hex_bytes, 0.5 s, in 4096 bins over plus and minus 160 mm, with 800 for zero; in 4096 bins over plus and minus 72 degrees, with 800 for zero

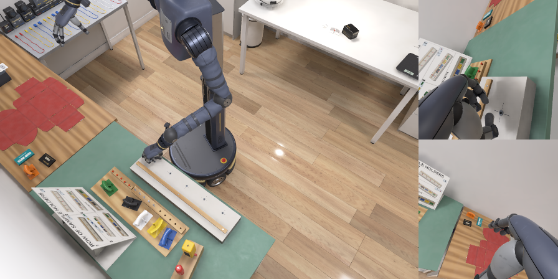R -614 821 1079, 0 100 0, -79 0 -61, 96, tips 15 -12 123, 21 106 124, 4 106 125, -13 107 122, -28 104 102. L -343 1368 772, -7 98 -18, 99 8 10, 8, tips 17 -31 106, 18 -64 108, 6 -43 74, -10 -41 63, -22 -40 58. Base. Camera 1444, -3 84 55, 100 3 0

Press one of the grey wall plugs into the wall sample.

8008008008008008000008008008008008008008008008008008008008008008007FF7FE7DC800800800ECD93475A8277E76F18748017E88DF80181186A805810817800800800
